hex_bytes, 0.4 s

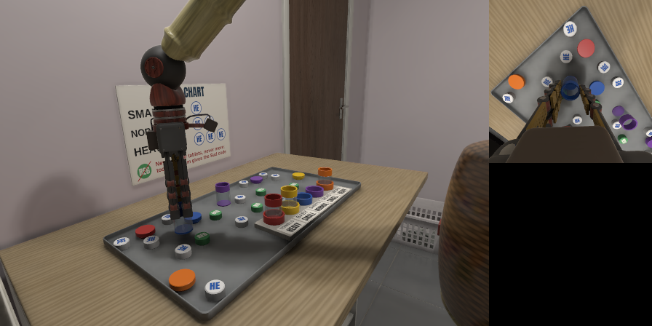R -150 228 533, 0 100 0, -24 0 97, 39. Camera 316, -1 26 97, 100 5 0

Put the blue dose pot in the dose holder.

4988B759B8038087FFBEA
